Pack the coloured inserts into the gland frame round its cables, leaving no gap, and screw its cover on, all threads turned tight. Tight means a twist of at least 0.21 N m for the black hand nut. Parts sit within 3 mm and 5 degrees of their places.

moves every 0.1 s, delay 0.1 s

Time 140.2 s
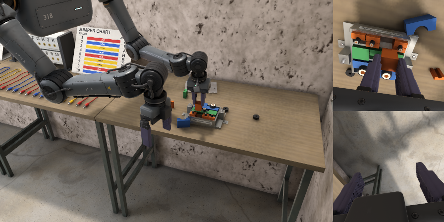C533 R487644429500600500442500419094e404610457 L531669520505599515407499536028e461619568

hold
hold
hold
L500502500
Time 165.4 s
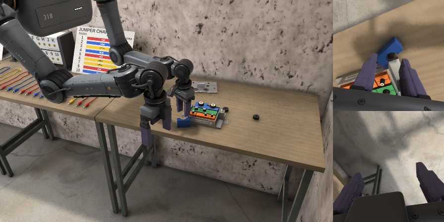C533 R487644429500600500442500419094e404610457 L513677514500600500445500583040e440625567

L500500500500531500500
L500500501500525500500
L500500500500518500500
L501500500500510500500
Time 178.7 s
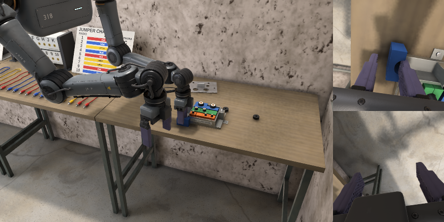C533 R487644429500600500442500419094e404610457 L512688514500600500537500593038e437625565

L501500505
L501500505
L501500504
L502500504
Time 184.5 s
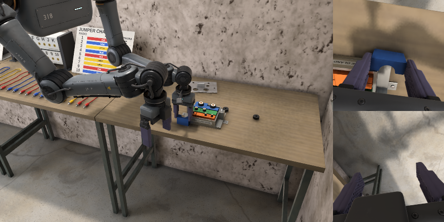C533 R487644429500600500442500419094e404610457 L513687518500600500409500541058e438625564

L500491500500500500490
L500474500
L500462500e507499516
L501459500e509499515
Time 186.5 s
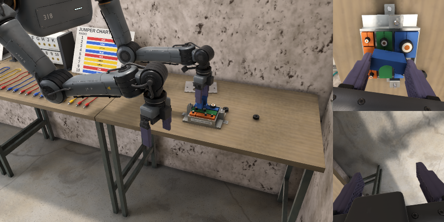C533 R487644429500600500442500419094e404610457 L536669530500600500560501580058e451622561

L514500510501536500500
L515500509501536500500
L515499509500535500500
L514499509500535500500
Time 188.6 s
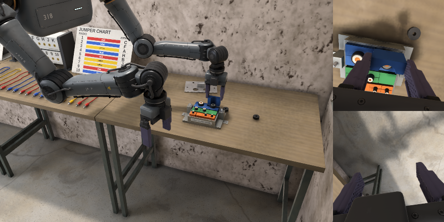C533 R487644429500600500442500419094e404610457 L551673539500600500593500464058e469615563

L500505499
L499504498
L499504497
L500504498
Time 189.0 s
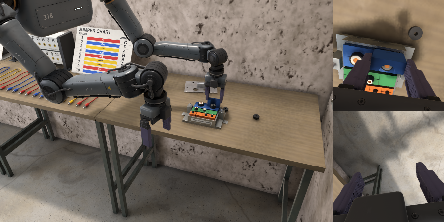C533 R487644429500600500442500419094e404610457 L551675538500600500593500464058e469615564

L500505499
L500506500
L500506500499500500500
L500505500
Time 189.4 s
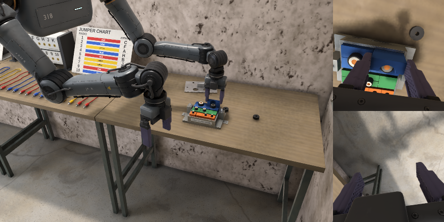C533 R487644429500600500442500419094e404610457 L551678538500600500593500464058e470614565

L500505500
L500506500
L500506500
L500505500
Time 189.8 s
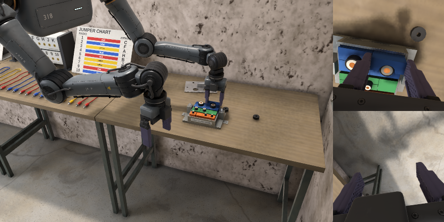C533 R487644429500600500442500419094e404610457 L551680538500600500593500464058e470614566

L500505500
L500504500
hold
hold
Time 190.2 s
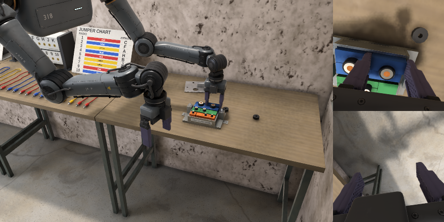C533 R487644429500600500442500419094e404610457 L551682538500600500593500464058e471614567

L500499500500500500510
L500500500500500500505
L500500500
hold
hold
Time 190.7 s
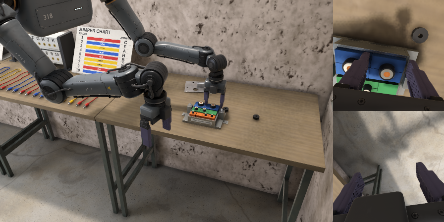C533 R487644429500600500442500419094e404610457 L551682538500600500593500464068e471614567

hold
hold
L500495500
L500488500
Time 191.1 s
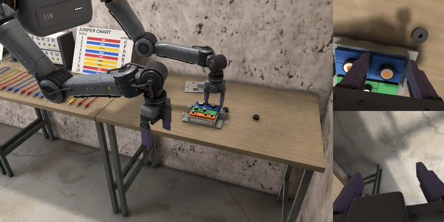C533 R487644429500600500442500419094e404610457 L551682538500600500593500464063e471614567

L500488500
hold
hold
L500500503
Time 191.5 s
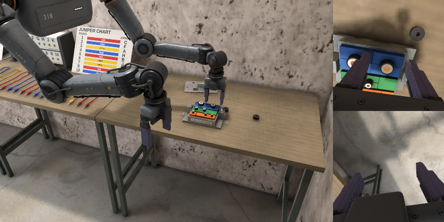C533 R487644429500600500442500419094e404610457 L551678538500600500593500464063e470615566

L498498516500498500500
L494497533500496500500
L491498547500495500500
L490499555500494500500
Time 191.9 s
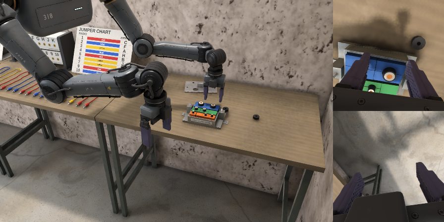C533 R487644429500600500442500419094e404610457 L550678545500600500594500467063e468616567

L489500558500494500500
L489500558501494500500
L489500558501493500500
L490500558500493500500
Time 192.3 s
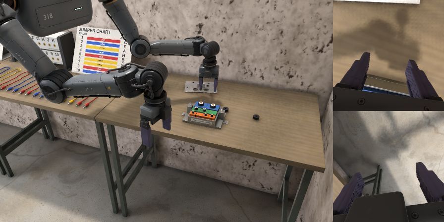C533 R487644429500600500442500419094e404610457 L547677571500600500597500475063e462619573

L489500559500494501500
L490500557501494501500
L492500547501495500500
L493500534500496500500
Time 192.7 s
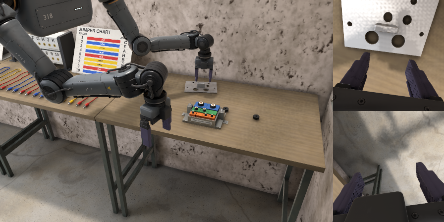C533 R487644429500600500442500419094e404610457 L543677597500600500599500485063e462618581

L496500517
L500499505
hold
hold
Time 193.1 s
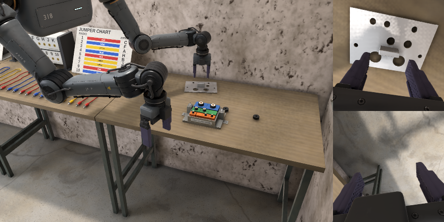C533 R487644429500600500442500419094e404610457 L542677606500600500599500489063e462618584

L501515500
L501530500
L499533501
L499528500
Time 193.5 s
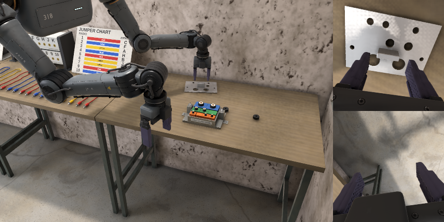C533 R487644429500600500442500419094e404610457 L543684606499600500599501489063e461617589

L500517500
hold
hold
hold
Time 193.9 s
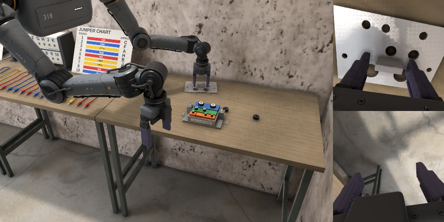C533 R487644429500600500442500419094e404610457 L542692606499600500599501489063e461616593

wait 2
L500500500500500500460
L500500500500500500460
L500500500500500500460
hold
L500500500500500500460
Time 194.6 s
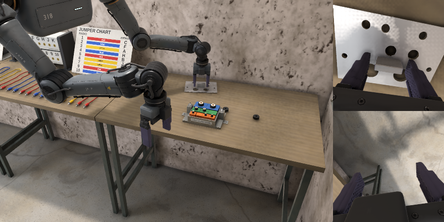C533 R487644429500600500442500419094e404610457 L542692606500600500599500489055e461616593

L500500500500500500460
L500500500500500500490
L500500500500500500490
L500500500500500500490
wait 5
L501482495
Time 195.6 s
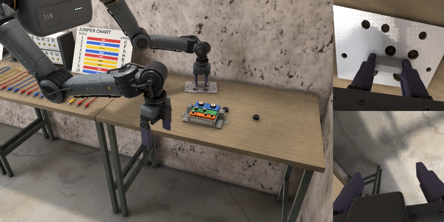C533 R487644429500600500442500419094e404610457 L542692606500600500599500489044e461616593

L501465488500499500500
L503462475500491499500
L502466461500482500500
L501475451500474501500
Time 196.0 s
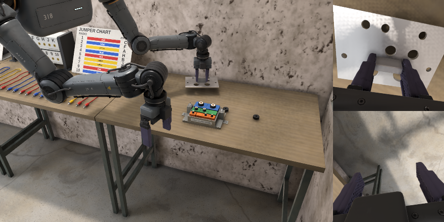C533 R487644429500600500442500419094e404610457 L542679598500600500600500499044e460619584

L502483451500468500500
L501491461500467500500
L500497471500467500500
L501499476500467500500
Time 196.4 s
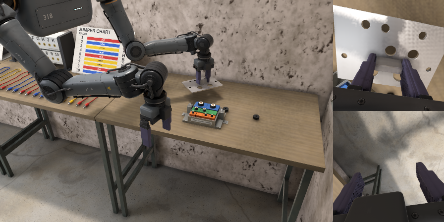C533 R487644429500600500442500419094e404610457 L541673579500600500589500545044e456621571

L501499476500468500500
L502499476500468500500
L501499476500467500500
L501499476500467500500
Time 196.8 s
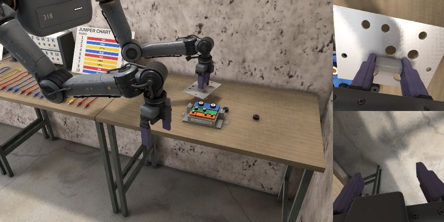C533 R487644429500600500442500419094e404610457 L541673568500600500556500583044e453622569

L501499476500468500500
L501498476500468500500
L501498476500467500500
L501499475500467500500
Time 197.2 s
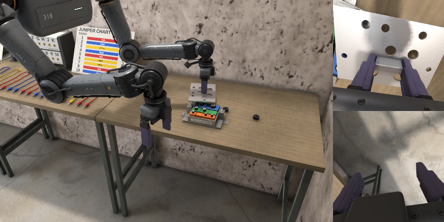C533 R487644429500600500442500419094e404610457 L541673557500600500508500600044e451622568

L501499476500468500500
L501498476500468500500
L501498476500467500500
L501499476500467500500
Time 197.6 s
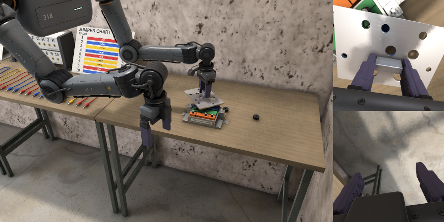C533 R487644429500600500442500419094e404610457 L540673547500600500458500591044e452622567

L501499476500467500500
L501499476499468500500
L501499476499469500500
L501501480500474500500
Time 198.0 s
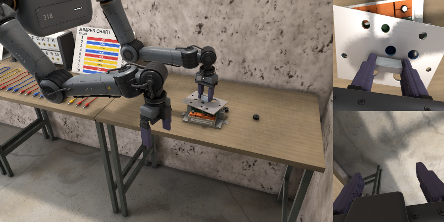C533 R487644429500600500442500419094e404610457 L540673536500600499419500558044e455621565

L501503486500481500500
L500501493500489500500
hold
hold
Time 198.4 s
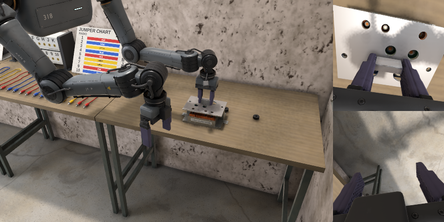C533 R487644429500600500442500419094e404610457 L540674530500600500407500536044e457620562

hold
hold
L501501500
L501502500
L500503500
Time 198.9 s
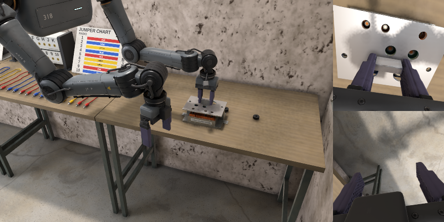C533 R487644429500600500442500419094e404610457 L540675531500600500407500536044e457620562

L500504500
L500504500
L501504500
L501504500
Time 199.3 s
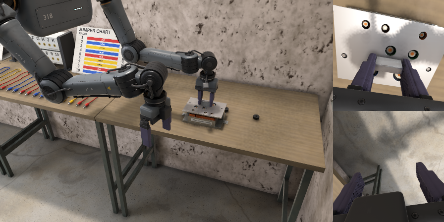C533 R487644429500600500442500419094e404610457 L540677531500600500407500536044e456620561

L500504499
L500503499
hold
hold
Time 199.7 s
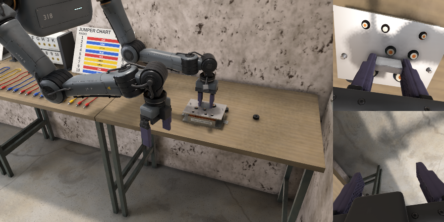C533 R487644429500600500442500419094e404610457 L540679530500600500407500536044e456620560

L500499500
hold
hold
hold
L500500500500500500510
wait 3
L500499500
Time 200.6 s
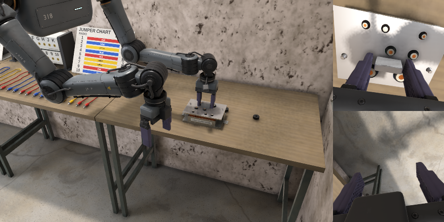C533 R487644429500600500442500419094e404610457 L540679530500600500407500536054e456620560

L500490500
L500480501
L500483501
hold
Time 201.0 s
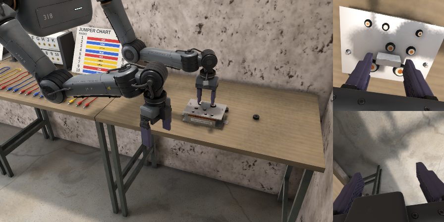C533 R487644429500600500442500419094e404610457 L540673531501600500407501537054e457620562

hold
hold
L516499509500490500488
L533499518500479500500
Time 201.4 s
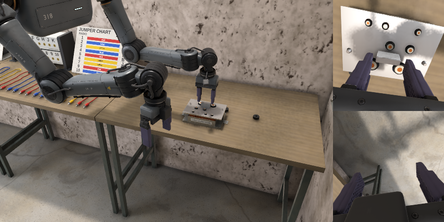C533 R487644429500600500442500419094e404610457 L541673531500600500406500535054e457620563

L547499526500472500500
L551502529500468500500
L544511526501472499500
L533520519501479499500
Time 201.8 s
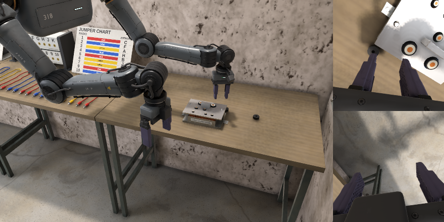C533 R487644429500600500442500419094e404610457 L562673541500600500400500492042e473612558

L516516510500489500500
L505505503
hold
L500500500500500499500
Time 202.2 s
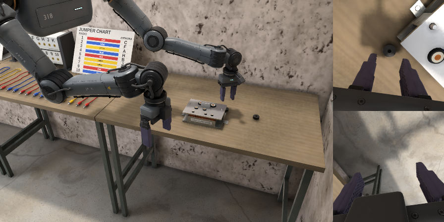C533 R487644429500600500442500419094e404610457 L568679545499600500403499477042e483603555

hold
hold
L499520500
L499539499
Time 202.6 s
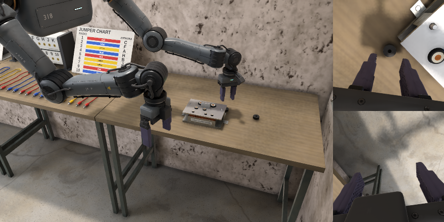C533 R487644429500600500442500419094e404610457 L568679545500600500403500477042e482604555

L498537498
L500524499
L500512500
hold
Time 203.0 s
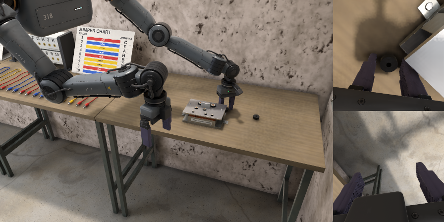C533 R487644429500600500442500419094e404610457 L567694544500600500403500477042e488598554

hold
hold
L500500500500500500460
L500500500500500500460
L500500500500500500460
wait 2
